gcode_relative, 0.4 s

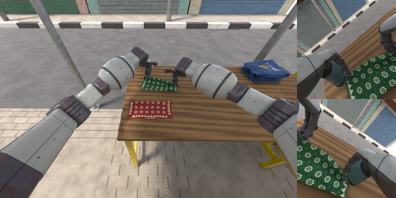R 891 -199 837, 3 -1 -100, 98 -18 3, 0, tips 23 51 152, 30 71 155, 6 69 154. L 938 7 867, 1 0 -100, -98 22 -1, 0, tips 22 -53 151, 30 -70 153, 6 -67 152. Base. Head 0 48. Camera 205 0 1416, 67 0 -74, 0 -100 0

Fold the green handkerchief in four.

T1 G91 G1 X-8.7 Y2.2 Z-7.3 A0.0 B-0.7 C0.0 S0.0
T1 M100 (thumb) -0.2 1.0 -0.2
T1 M100 (middle) 0.4 -1.0 0.0
T2 G91 G1 X-5.0 Y1.6 Z-2.8 A0.0 B0.0 C0.0 S0.2
